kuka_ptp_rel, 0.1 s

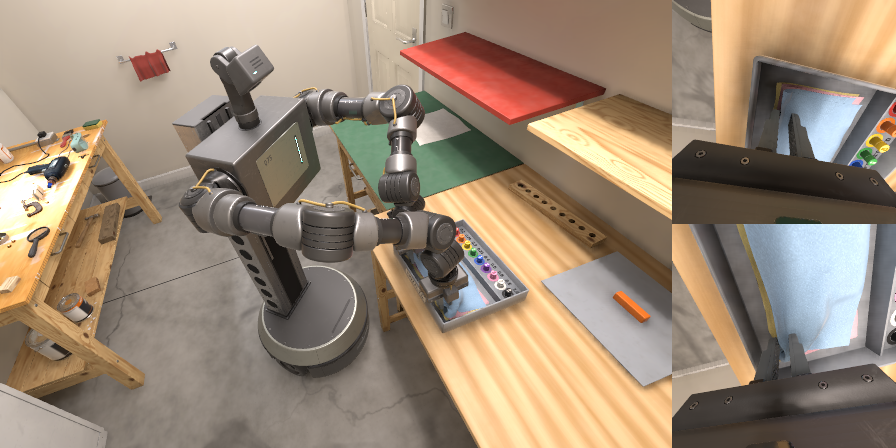R joints 101 7 -125 67 -56 21 19, 650 -126 35, 7 8 -99, 71 70 11, 15. L joints 103 -8 -118 81 -66 12 134, 533 -5 36, 7 6 -100, 71 70 10, 15. Torso joints 662. Base. Camera 725 -643 860, -42 59 -70, 88 44 -16

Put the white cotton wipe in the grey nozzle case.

R: PTP_REL {A1 0.21, A2 0.03, A3 0.08, A4 0.10, A5 -0.15, A6 0.09, A7 0.02}
L: PTP_REL {A1 0.20, A2 0.06, A3 0.14, A4 0.11, A5 -0.12, A6 0.12, A7 0.02}
